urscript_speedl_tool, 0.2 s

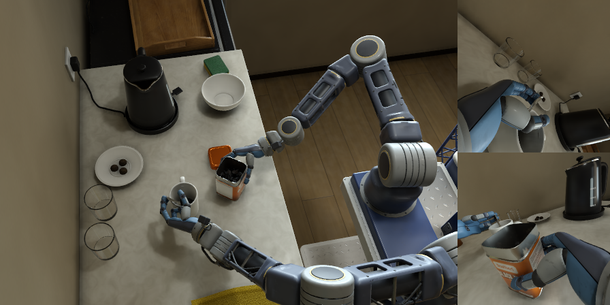R 22 1125 655, -39 46 -80, -90 1 44, 71, tips 13 -1 105, 18 84 106, 4 81 105, -10 79 102. L -146 1054 543, -28 -8 96, 89 -40 23, 31, tips 12 -17 104, 20 -61 105, 5 -60 105, -8 -33 52. Camera 1178, 0 84 55, 100 -1 0

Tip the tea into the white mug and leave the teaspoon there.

speedl(in_tool([0.000, 0.000, 0.000, 0.00, 0.00, 0.00]), a=5) # right
rq_move(80) # right
set_thumb([0.000, 0.000, 0.000]) # right
set_index([0.000, 0.000, 0.000]) # right
set_middle([0.000, 0.000, 0.000]) # right
set_ring([0.000, 0.000, 0.000]) # right
speedl(in_tool([0.000, 0.000, 0.000, 0.00, 0.00, 0.00]), a=5) # left
rq_move(161) # left
set_thumb([0.000, -0.006, 0.000]) # left
set_index([0.000, 0.000, 0.000]) # left
set_middle([0.000, 0.000, 0.000]) # left
set_ring([0.000, 0.000, 0.000]) # left
